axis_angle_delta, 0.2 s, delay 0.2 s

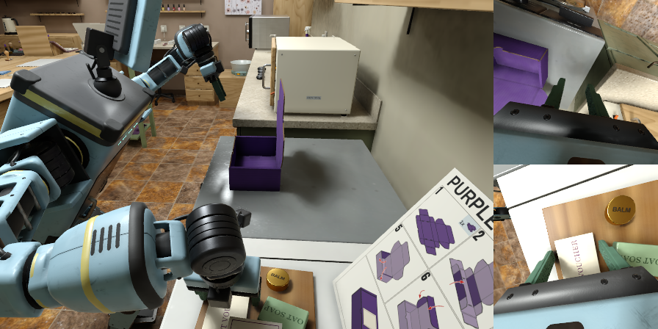R 500 -465 25, 5 34 -94, 99 -13 0, 83. L 443 247 186, 38 0 -93, -1 100 -1, 40. Base. Camera 531 -835 491, 0 88 -48, 100 0 0

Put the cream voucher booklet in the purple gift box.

right position: 0.1 0.8 0.6; rotation: 0.69 -0.72 0.00 0.5; gripper: 6.0
left position: 0.0 0.0 0.0
base: 0.0 0.0 0.0
